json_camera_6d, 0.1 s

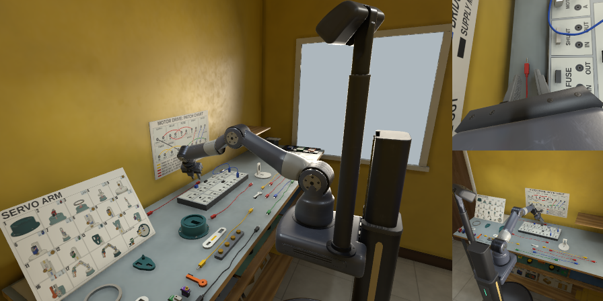R -173 154 1492, 17 61 77, 97 3 -23, 30. Base. Camera 606, -3 -96 -27
{"arm": {"position": [-0.173, 0.154, 1.492], "rotation": [0.168, -0.789, 0.591, 0.972, 0.032, -0.234], "gripper": 0.030}, "base": [0.000, 0.000, 0.000]}

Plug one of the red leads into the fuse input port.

{"arm": {"position": [-0.173, 0.159, 1.497], "rotation": [0.157, -0.795, 0.585, 0.976, 0.035, -0.215], "gripper": 0.030}, "base": [0.000, 0.000, 0.000]}
